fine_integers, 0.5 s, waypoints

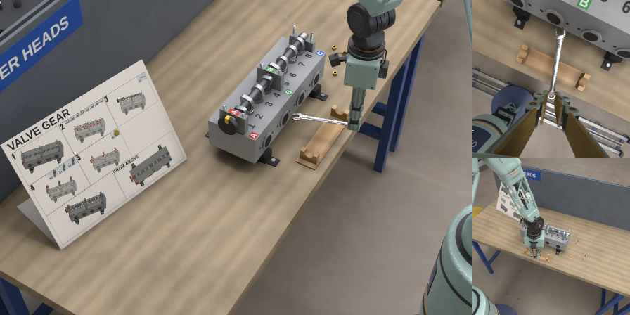R 486 -224 89, -1 0 -100, 29 -96 -1, 17. Camera 59 1106 1438, 35 -58 -74, -86 -51 0
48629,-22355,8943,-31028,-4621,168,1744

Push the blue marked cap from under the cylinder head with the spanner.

48665,-22377,4173,-31082,-4643,25,1
